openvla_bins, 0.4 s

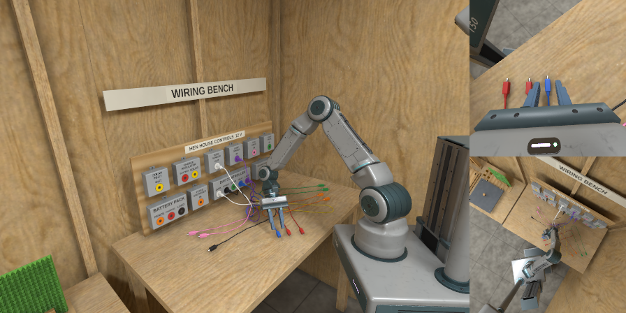R 178 289 1081, 14 95 -28, -98 10 -15, 31. Base. Camera 658, -5 -95 -31

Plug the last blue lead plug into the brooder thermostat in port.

129 135 130 128 133 129 71 128 128 128
